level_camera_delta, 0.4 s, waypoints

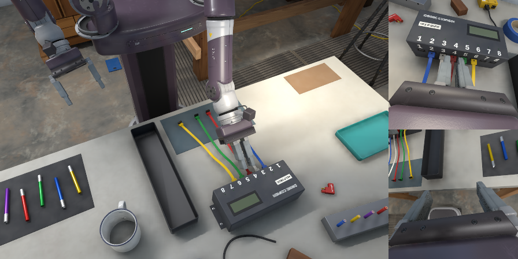R -321 596 568, 46 70 -55, -83 11 -54, 94. L 149 684 382, 34 58 -74, -91 0 -42, 15. Base. Camera 744, 0 81 59, 100 0 0

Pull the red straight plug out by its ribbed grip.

R500500499500500500500 L504506487 B500500500
